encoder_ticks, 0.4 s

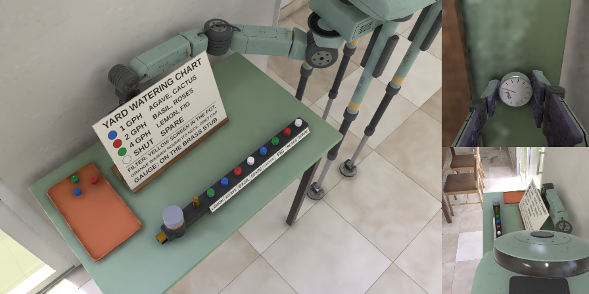R joints 38 96 -84 52 -89 98 5, 884 -140 27, 0 0 -100, 17 -99 0, 38. Torso joints 608. Base. Camera 1064 680 1160, -28 -45 -85, -85 53 0
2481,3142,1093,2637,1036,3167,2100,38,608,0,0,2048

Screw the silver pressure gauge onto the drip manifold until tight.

2461,3196,1110,2585,1058,3217,2076,0,608,0,0,2048
